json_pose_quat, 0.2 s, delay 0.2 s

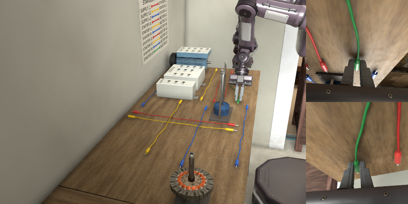R 389 -239 18, -13 -51 -85, 97 -25 0, 11. L 380 175 18, 0 53 -85, -100 0 0, 11. Base. Camera 274 1588 667, 34 -84 -43, -93 -35 -5
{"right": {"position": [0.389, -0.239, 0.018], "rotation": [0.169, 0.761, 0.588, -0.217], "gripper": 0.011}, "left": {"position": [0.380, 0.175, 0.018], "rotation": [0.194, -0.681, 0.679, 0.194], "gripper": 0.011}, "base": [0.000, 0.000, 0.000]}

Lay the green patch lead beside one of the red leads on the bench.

{"right": {"position": [0.389, -0.239, 0.017], "gripper": 0.026}, "left": {"position": [0.380, 0.174, 0.016], "gripper": 0.026}}
